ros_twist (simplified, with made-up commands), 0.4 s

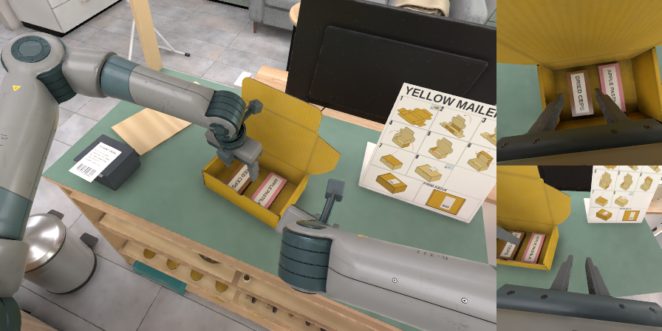R 563 -71 953, 64 1 -77, 2 -100 0, 30. L 631 192 860, 25 1 -97, 3 -100 0, 74. Base. Camera 247 -75 1490, 51 33 -79, 58 -81 4

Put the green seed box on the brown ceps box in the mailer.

right_twist: {linear: {x: 0.000, y: -0.001, z: 0.000}, angular: {x: 0.00, y: 0.00, z: 0.00}}
right_gripper: {position: 0.030}
left_twist: {linear: {x: -0.020, y: 0.216, z: 0.096}, angular: {x: 0.00, y: 0.00, z: 0.00}}
left_gripper: {position: 0.074}
cmd_vel: {linear: {x: 0.000, y: 0.000}, angular: {z: 0.000}}
